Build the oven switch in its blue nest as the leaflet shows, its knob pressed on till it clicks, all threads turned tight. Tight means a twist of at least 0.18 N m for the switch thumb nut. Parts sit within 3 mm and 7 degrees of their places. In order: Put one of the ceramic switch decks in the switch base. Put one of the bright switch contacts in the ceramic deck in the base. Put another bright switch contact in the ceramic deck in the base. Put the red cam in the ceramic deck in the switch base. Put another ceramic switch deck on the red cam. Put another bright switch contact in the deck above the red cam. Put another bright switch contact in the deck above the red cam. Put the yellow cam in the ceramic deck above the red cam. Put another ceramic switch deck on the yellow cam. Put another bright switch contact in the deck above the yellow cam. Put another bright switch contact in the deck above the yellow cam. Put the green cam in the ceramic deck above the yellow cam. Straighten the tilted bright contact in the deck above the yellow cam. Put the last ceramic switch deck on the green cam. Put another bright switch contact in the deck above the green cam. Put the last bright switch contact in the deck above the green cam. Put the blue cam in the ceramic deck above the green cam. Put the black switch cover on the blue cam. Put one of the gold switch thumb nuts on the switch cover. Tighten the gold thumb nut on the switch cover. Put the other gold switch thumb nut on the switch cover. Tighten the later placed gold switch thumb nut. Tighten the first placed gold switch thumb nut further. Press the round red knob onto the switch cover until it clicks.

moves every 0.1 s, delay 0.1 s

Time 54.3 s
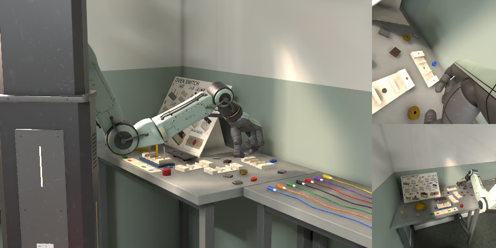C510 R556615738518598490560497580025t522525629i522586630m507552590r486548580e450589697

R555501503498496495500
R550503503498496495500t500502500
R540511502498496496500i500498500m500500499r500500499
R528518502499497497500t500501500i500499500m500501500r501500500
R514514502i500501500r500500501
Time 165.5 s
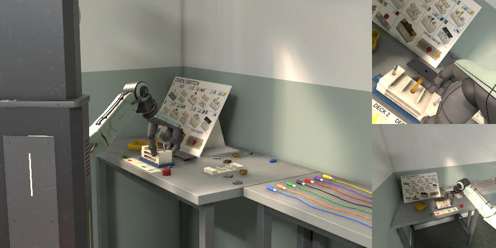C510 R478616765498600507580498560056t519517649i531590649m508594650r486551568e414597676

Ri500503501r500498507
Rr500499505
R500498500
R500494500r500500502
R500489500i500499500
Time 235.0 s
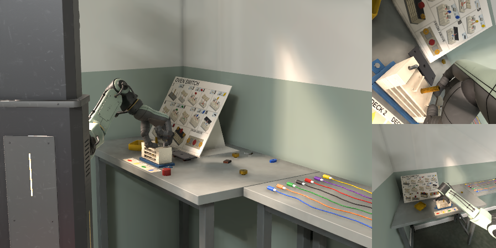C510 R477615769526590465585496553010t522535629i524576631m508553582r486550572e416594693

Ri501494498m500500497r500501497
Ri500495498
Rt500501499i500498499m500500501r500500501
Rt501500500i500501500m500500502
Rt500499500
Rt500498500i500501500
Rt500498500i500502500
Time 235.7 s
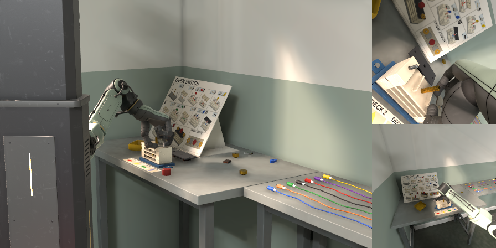C510 R477615769526590465585496553011t522534629i523576631m508553581r486550572e416594693

Rt500497500i500503500
R500500500t500496500i499506500m500499503r500499503
Rt500498500m500499506r500498505
Rm500500506r500499505
R500499500m500500504r500499504
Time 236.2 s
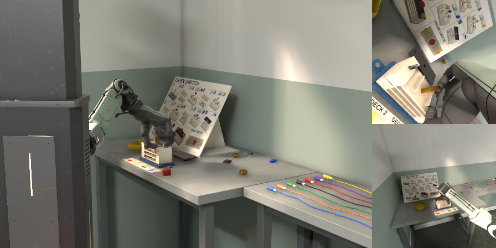C510 R477615769526590465585496553018t522530629i523583631m508552586r486549576e416594693

R500495500i500499500m500500503
R500488500r500500502
R500477500
R500467500
R500463500
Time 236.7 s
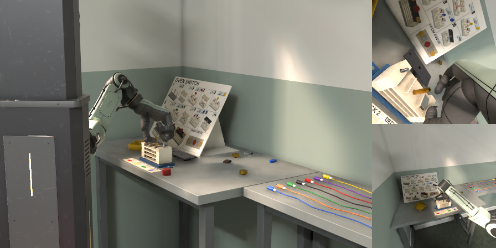C510 R477608769526590465584496553018t522530629i523582631m508552589r486549580e416594695

R500464500
R500477500
hold
R500500500
hold
Ri500501500
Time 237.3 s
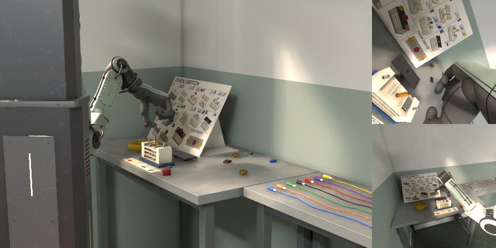C510 R477595769526590465585496553018t522530629i523582631m508552589r486549580e418592701

R500500500t512506502i499510504m500500506r500500501
Rt541526500i500534510m498510533r500497516
Rt555549488i504561503m497558559r497526554
Rt544565471i506568485m497610538r493586557
Rt511566460i510546480m500610499r491622514
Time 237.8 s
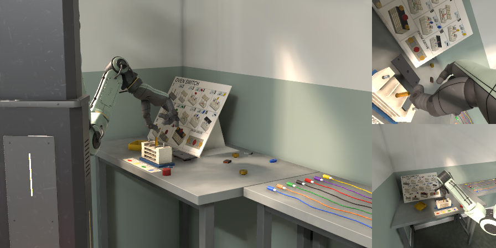C510 R477595769526590465585496553026t574565626i524634640m504586645r485559623e418592701

Rt489548467i509520486m502565476r494594480
Rt491522480i506507494m501521485r498541475
Rt495503499i503499501m500497503r500508493
Rt496490514i502489510m500444523r502475518
Rt487482522i502474520m501387498r506410521
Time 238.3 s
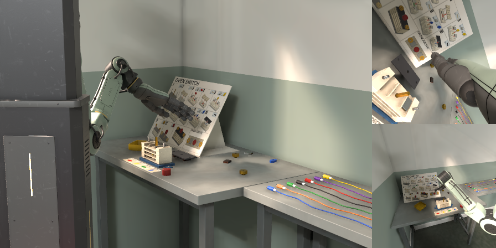C510 R477595769526590465585496553028t575621589i535665622m505670635r477671620e418592701

Rt476478521i502471519m501389449r508379475
Rt471482512m501438431r507412432
Rt480490504i501490505
Rt492496500i500496502
Rt500497502m500500492r500500492
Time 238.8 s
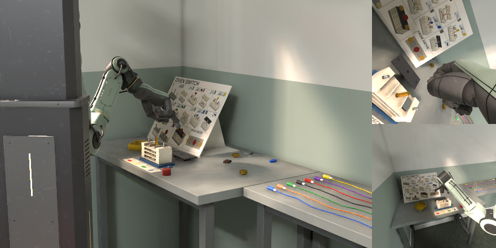C510 R477595769526590465585496553000t541595613i537633644m507547583r487544577e418592701

Rt501498501m500501494r500501496
R500500499t500498500r500501497
R500500496t500499499 B503500500
R500500494t499500500 B506500500
R499500493t499500500 B508500500
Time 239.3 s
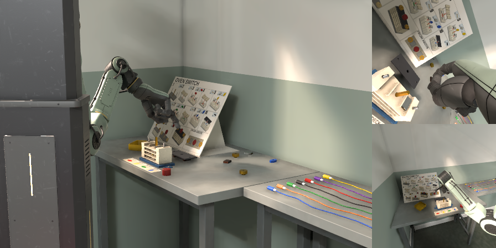C510 R477595768526590465585496553000t542593613i537632645m507548577r487545571e418592701

R499500491 B510500500
R499500488 B512500500
R499500487 B514500500
R499501486 B514500500
R500500486 B515500500
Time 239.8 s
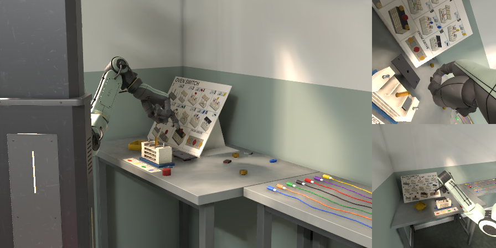C510 R477595768526590465584496553000t541593613i537632645m507548577r487545571e418593702

R500500485 B515500500
R499500485 B515500500
R499500486 B514500500
R499500487 B514500500
R499500488 B513500501
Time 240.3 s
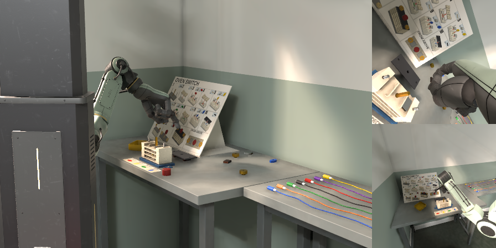C510 R477595769526590465584496553000t541593613i537632645m507548577r487545571e417595704

R499500490 B511500501
R499500492 B508500500
R500499493 B506500500
R500499495 B504500500
R500500498
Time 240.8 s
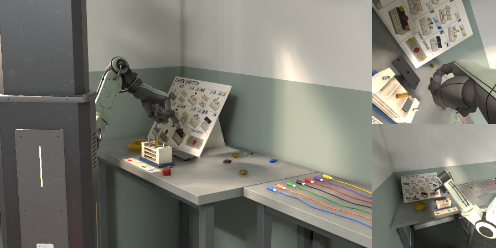C510 R477595769526590465584496553000t541593613i537632645m507548577r487545571e416596706

hold
hold
hold
R516504497502500501500
R534508494503500502500
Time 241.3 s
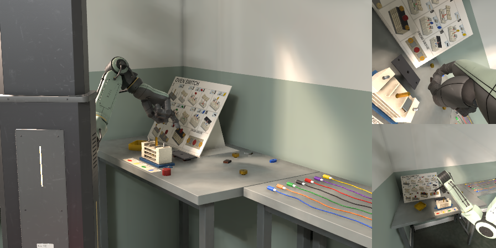C510 R477595769526590465584496554000t541593613i537632645m507548577r487545571e416596706

R547511491504501503500
R553513490506501504500
R556514490507501504500
R557513490508501504500
R558513489508501504500
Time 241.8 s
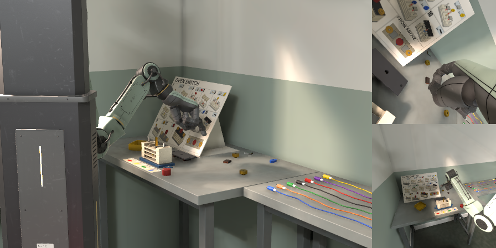C510 R504603765518595473586498552000t541593613i537632645m507548577r487545571e423595705

R559514489508501504500
R559514489509501505500
R559514489509502504500
R558513488508502504500
R557514489508501504500
